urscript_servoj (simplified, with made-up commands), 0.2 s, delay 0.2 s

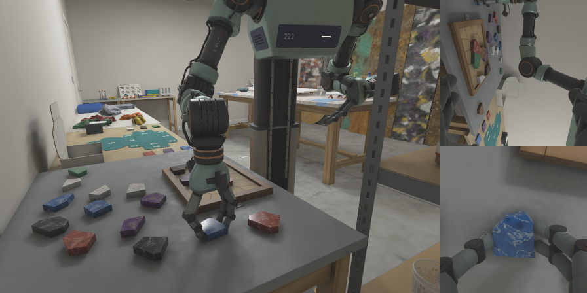R joints 6 27 85 27 -91 -117, 443 -413 21, 0 0 -100, -42 91 0, 44, tips 0 -31 146, 12 30 147, -12 31 147. L joints -41 11 134 89 -83 92, 202 29 252, 0 -99 -15, -4 -15 99, 126, tips 0 75 145, 12 -74 147, -12 -74 147. Torso joints 859. Base. Camera 908 -503 328, -94 23 -27, 25 97 -3
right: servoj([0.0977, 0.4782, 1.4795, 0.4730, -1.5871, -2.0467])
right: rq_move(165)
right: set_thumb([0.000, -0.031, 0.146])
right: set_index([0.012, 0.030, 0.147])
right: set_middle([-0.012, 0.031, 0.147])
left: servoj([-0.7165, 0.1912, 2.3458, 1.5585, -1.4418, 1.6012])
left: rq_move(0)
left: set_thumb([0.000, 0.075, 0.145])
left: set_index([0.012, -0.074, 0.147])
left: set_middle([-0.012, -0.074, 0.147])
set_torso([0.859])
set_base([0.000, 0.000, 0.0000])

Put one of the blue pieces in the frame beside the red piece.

right: servoj([0.0608, 0.5224, 1.6059, 0.5263, -1.6636, -1.9735])
right: rq_move(197)
right: set_thumb([0.000, -0.020, 0.143])
right: set_index([0.012, 0.022, 0.145])
right: set_middle([-0.012, 0.022, 0.145])
left: servoj([-0.7175, 0.1917, 2.3463, 1.5588, -1.4413, 1.6004])
